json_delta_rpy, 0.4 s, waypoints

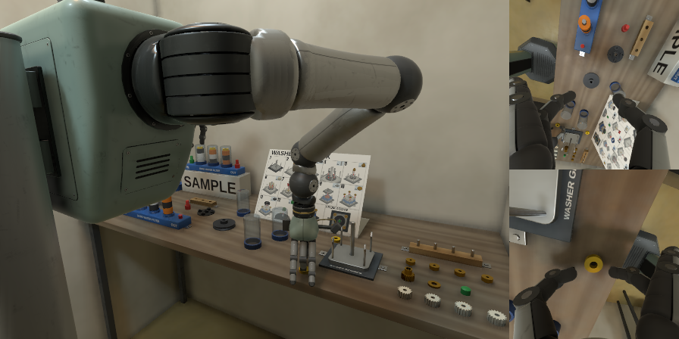R 476 -176 842, -2 -2 -100, -93 -38 2, 43, tips 0 -34 132, 23 99 132, 0 27 130, -23 102 130. L 590 321 1148, 0 0 -100, 97 23 0, 56, tips 0 38 145, 23 -99 132, 0 -36 146, -23 -103 129. Base. Camera -210 -489 1291, 80 55 -22, 56 -83 -3

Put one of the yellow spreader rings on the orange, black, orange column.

{"right": {"position": {"x": 1.0, "y": -1.9, "z": 0.0}, "grip": 0.36, "thumb": {"thumb_x": 0.0, "thumb_y": 0.7, "thumb_z": -2.9}, "index": {"index_x": 0.0, "index_y": 3.8, "index_z": -2.7}, "middle": {"middle_x": 0.0, "middle_y": 3.7, "middle_z": 1.1}, "ring": {"ring_x": 0.0, "ring_y": 1.7, "ring_z": -0.9}}, "left": {"position": {"x": 0.6, "y": -0.7, "z": -0.4}, "thumb": {"thumb_x": 0.0, "thumb_y": 0.7, "thumb_z": 0.0}, "index": {"index_x": 0.0, "index_y": -3.2, "index_z": -3.3}, "middle": {"middle_x": 0.0, "middle_y": -0.3, "middle_z": 0.0}, "ring": {"ring_x": 0.0, "ring_y": -0.5, "ring_z": 0.4}}, "base": {"forward": 0.1, "left": 0.1, "turn_left": 0.0}}
